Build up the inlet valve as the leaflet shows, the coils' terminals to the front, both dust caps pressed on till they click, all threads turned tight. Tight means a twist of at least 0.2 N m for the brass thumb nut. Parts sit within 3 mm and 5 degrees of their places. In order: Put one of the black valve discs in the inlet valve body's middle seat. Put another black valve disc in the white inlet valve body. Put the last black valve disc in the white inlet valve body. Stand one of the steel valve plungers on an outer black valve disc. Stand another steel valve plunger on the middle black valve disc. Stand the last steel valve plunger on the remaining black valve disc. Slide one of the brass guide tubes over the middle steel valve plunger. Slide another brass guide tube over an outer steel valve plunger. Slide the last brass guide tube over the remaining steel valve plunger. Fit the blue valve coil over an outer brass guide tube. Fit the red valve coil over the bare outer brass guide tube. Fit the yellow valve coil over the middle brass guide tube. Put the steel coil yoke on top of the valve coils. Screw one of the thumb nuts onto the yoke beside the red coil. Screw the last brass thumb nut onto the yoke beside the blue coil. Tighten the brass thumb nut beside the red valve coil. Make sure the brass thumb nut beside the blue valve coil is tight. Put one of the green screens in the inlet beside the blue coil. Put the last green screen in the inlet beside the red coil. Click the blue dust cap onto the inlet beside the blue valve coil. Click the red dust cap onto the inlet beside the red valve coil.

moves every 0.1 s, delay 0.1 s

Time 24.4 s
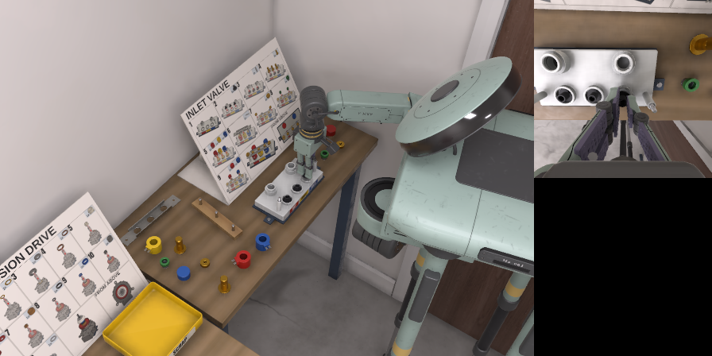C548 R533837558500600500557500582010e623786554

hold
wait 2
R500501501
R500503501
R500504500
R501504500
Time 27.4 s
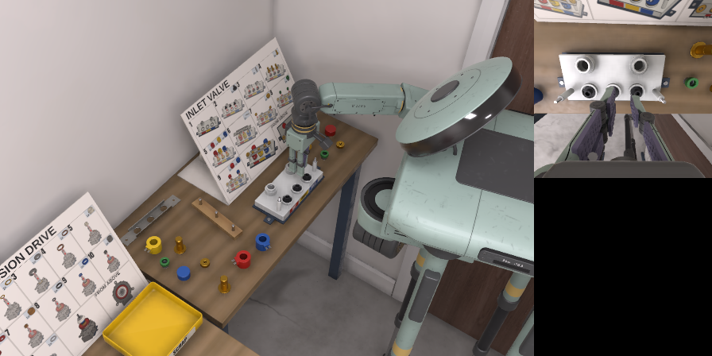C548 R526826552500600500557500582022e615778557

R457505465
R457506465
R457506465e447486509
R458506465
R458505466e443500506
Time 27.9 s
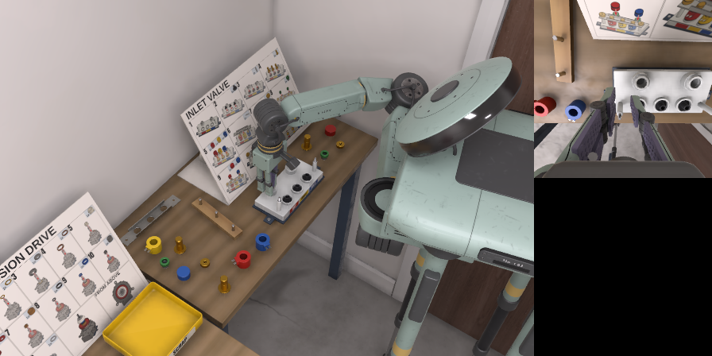C548 R504828534501600500557499582022e589771564

R458506466e440511506
R462507469e446510502
R469509475
R479514483
R488519491
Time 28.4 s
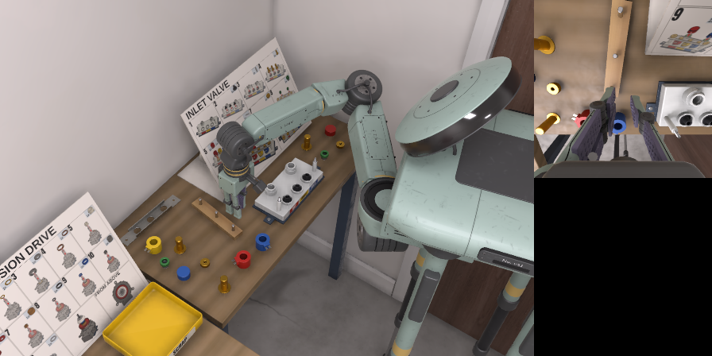C548 R484831518501600500557499582022e561772565

R495515497
R499508499
hold
hold
hold
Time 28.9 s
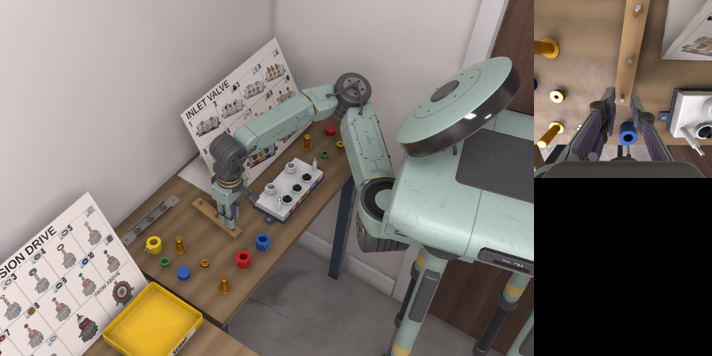C548 R481837516500600500557500582022e556775565

R500506499
R500512499
R500517499
R500517500
R500512500
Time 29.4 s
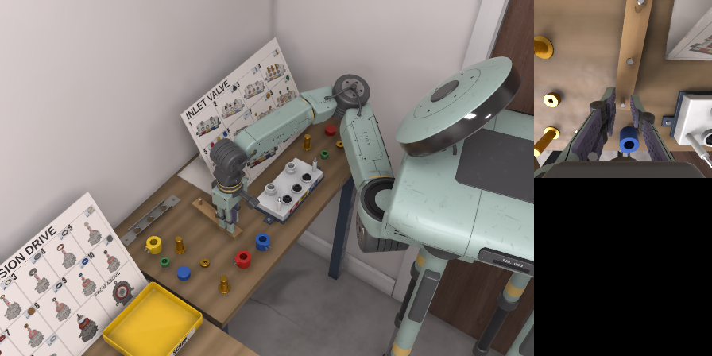C548 R481842515500600500557500582022e556776566

R500505500
R500501500
hold
R500500500500501500478
hold
R500500500
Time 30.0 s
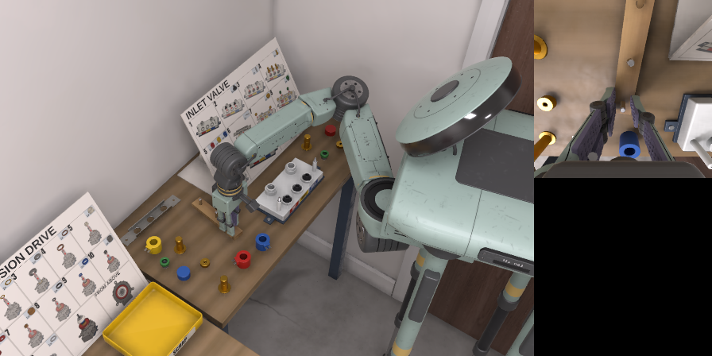C548 R481845515500600500558500582022e556778566

hold
hold
hold
hold
hold
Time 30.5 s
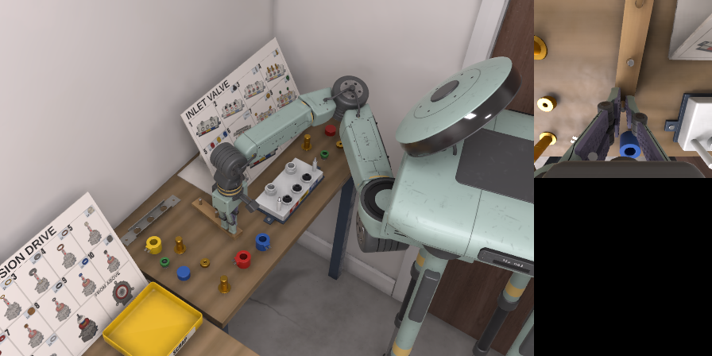C548 R481845515500600500558500582007e556778566

hold
hold
R500491500
R501481501
R507474506
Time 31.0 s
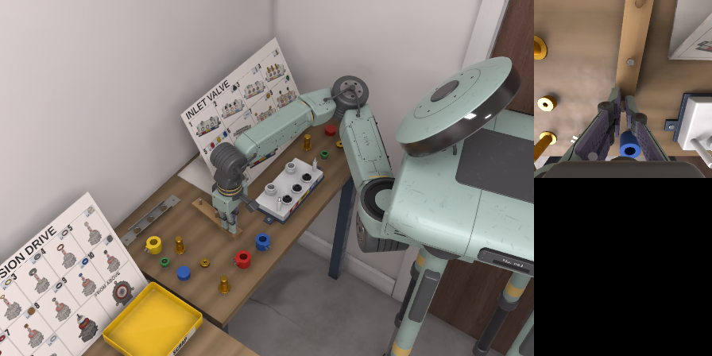C548 R481843515500600500558500582006e556777566

R514474512
R525480522
R535489530
R541495535
R543497537
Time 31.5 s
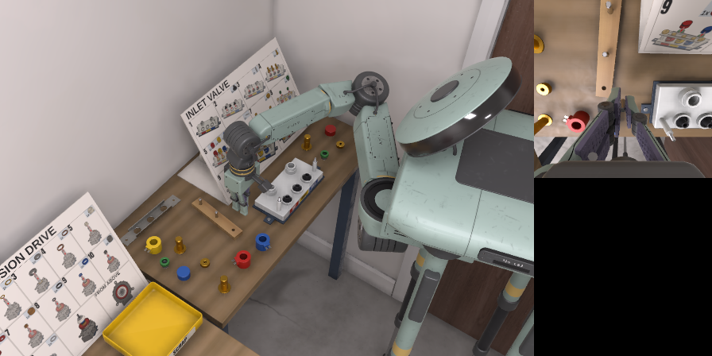C548 R490833524499600500558500582006e570775567

R543498537e559509495
R544498538e557508490
R545497539
R544497537
R542498536
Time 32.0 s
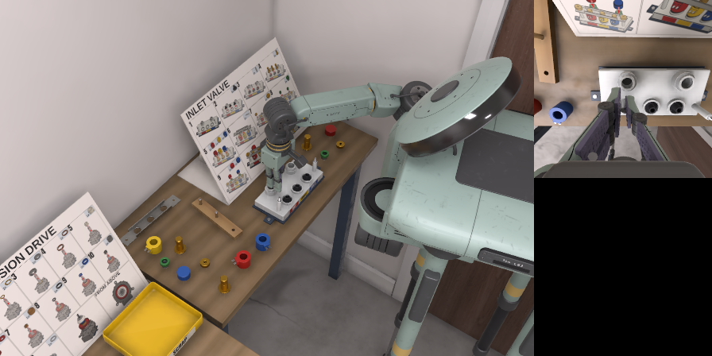C548 R513831543499600500558501582006e601780563

R539498534
R530500527
R521503519500500499500
R510506510
R504507504
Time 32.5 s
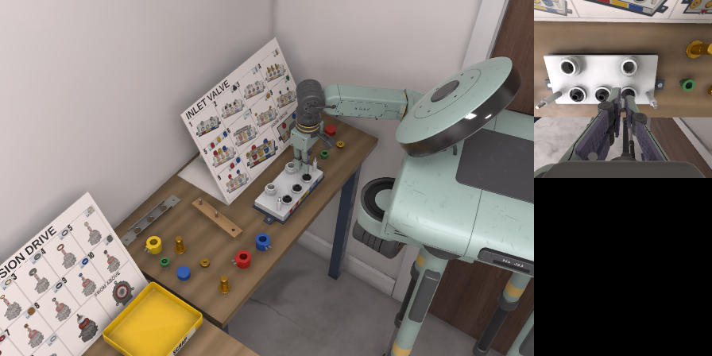C548 R531831558499600500558501582006e620786556

R501505500
R500504500
R500502500
hold
hold
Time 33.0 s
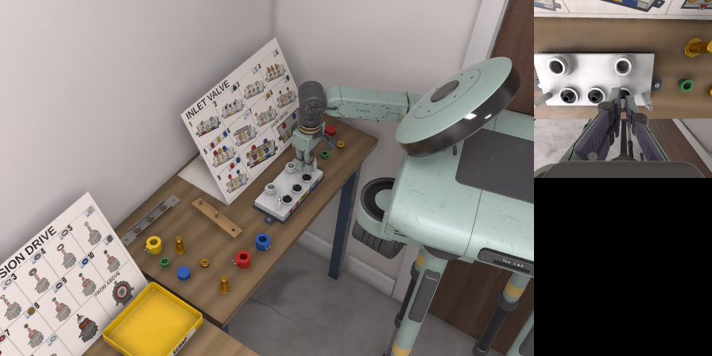C548 R532833559500600500558500582006e621788555

hold
R500501500
R500503500
R500504500
R500505500
R500505500
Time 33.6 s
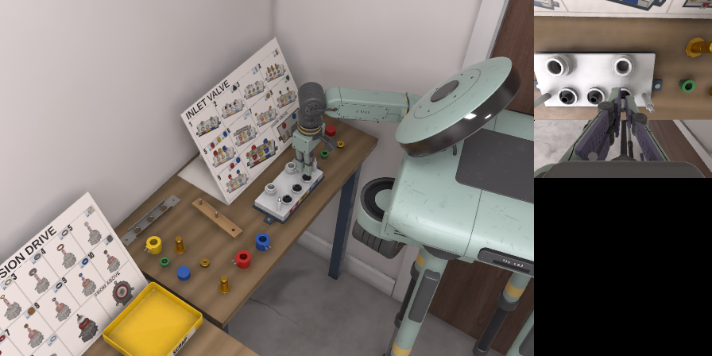C548 R532834559500600500558500582006e621788555

R500505500
R500505500
R500505500
R500505500
R500504500
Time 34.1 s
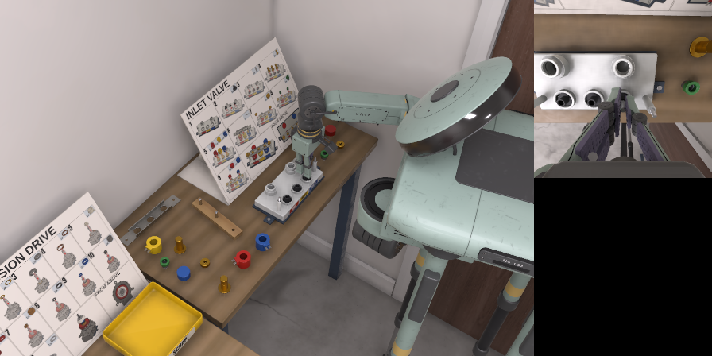C548 R532837559500600500558500582006e621790556

R500503500
hold
hold
hold
R499500500500499500510
R499500500500499500508
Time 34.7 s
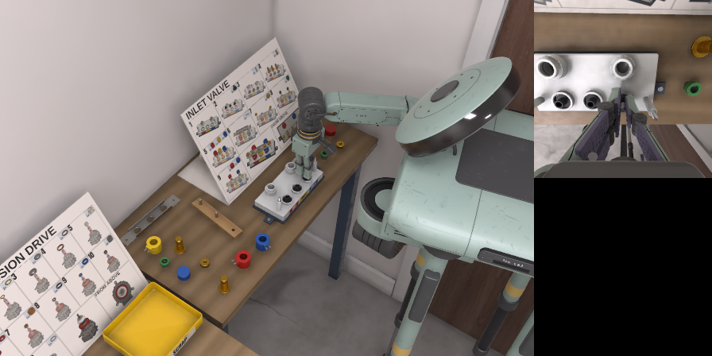C548 R532838559500600500558500582006e621790556

R500500500500500500500
hold
hold
hold
R499492499
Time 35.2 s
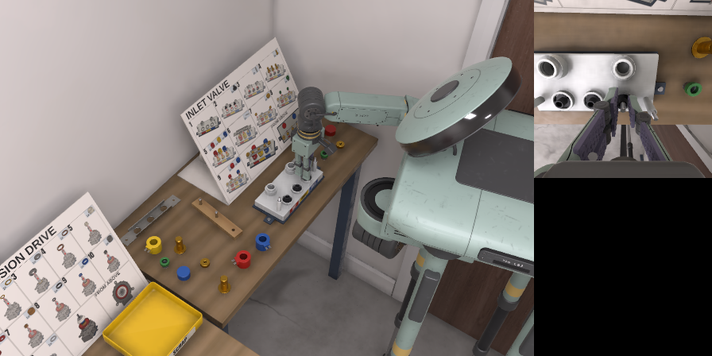C548 R532838559500600500558500582014e621790556

R498484499500500500507
R492482496
R484486492
R472493486e472487513
R463499481e463486516
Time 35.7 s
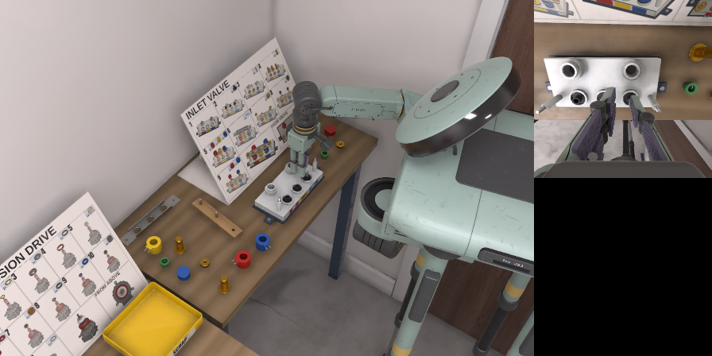C548 R527831557500600500558500582022e617787557

R456502477
R454503476
R453503475
R453502476
R452502475
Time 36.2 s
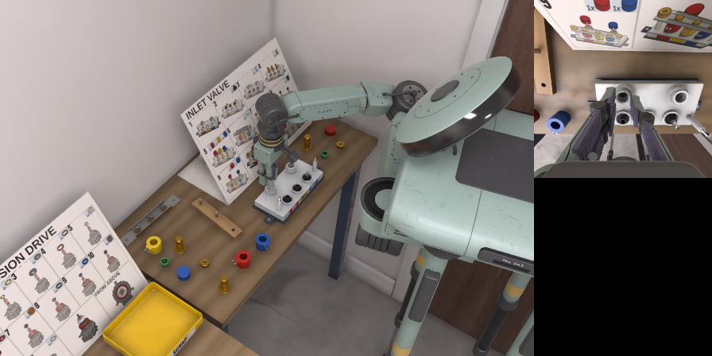C548 R504832545501600500558500582022e594780566

R453502476
R453502476
R453502476
R456502477
R462503480
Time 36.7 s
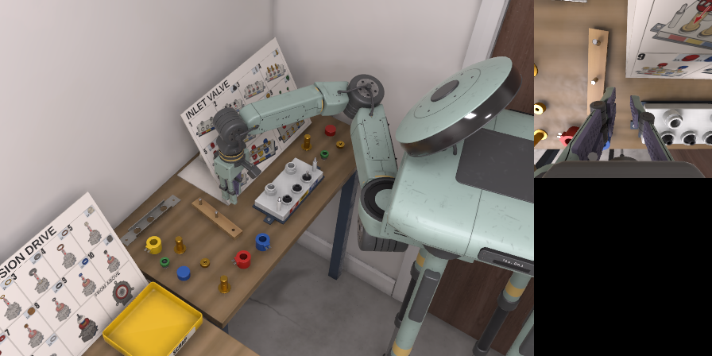C548 R480834532501600500558500582022e565777567

R473506486
R483509492
R492508496
R498505499
hold
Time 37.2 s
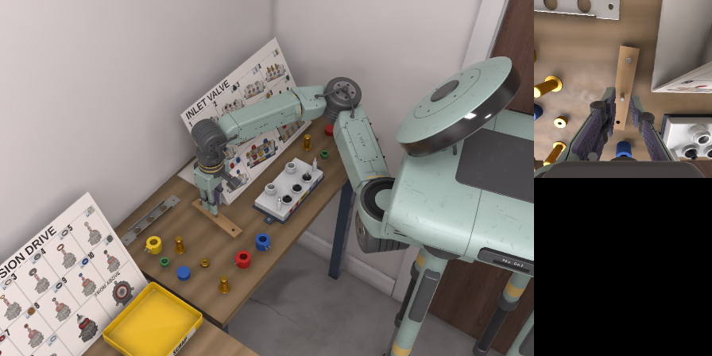C548 R469837527501600500558500582022e551778565

hold
hold
R500506500
R500513499
R500517499
R500517500
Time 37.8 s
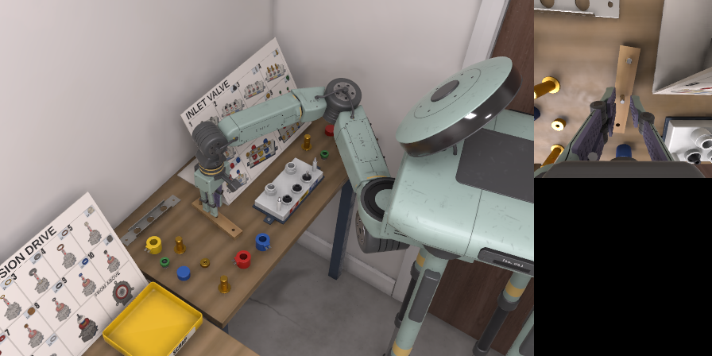C548 R469840527500600500558500582022e551780566

R500512500
R500506500
hold
hold
R500500500500500500478
hold
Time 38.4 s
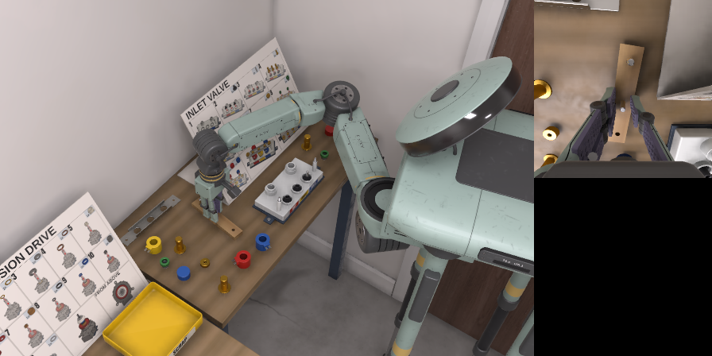C548 R469845526500600500558500582022e551782566

hold
hold
hold
hold
hold
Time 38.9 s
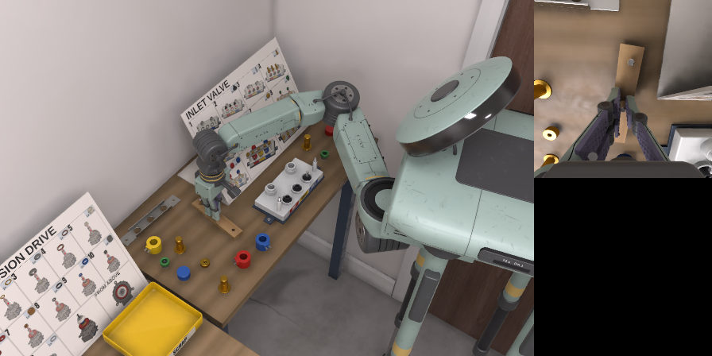C548 R469845526500600500558500582007e551782566

hold
hold
hold
R500491500
R501483501
